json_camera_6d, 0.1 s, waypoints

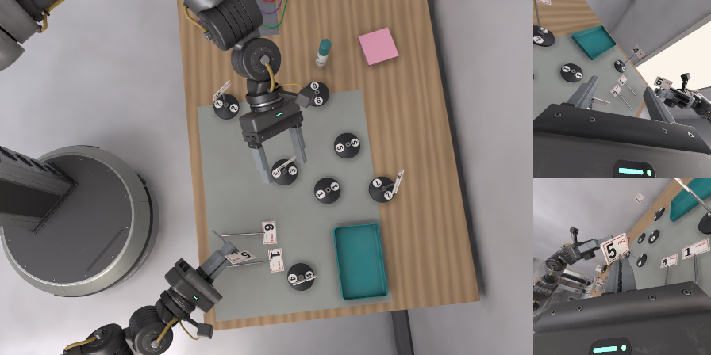R -72 142 891, 70 -69 18, 44 61 65, 3. L 33 -21 873, 25 89 38, -74 43 -52, 80. Camera 1037, 0 -15 -99
{"right": {"position": [-0.072, 0.142, 0.891], "rotation": [0.562, 0.378, -0.735, 0.444, 0.612, 0.654], "gripper": 0.003}, "left": {"position": [0.033, -0.021, 0.873], "rotation": [0.625, 0.148, -0.766, -0.738, 0.432, -0.519], "gripper": 0.080}}

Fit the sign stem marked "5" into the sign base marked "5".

{"right": {"position": [-0.082, 0.146, 0.889], "rotation": [0.386, 0.177, -0.905, 0.628, 0.669, 0.398], "gripper": 0.000}, "left": {"position": [0.123, -0.080, 0.898], "rotation": [0.540, 0.174, -0.824, -0.709, 0.621, -0.334], "gripper": 0.080}}
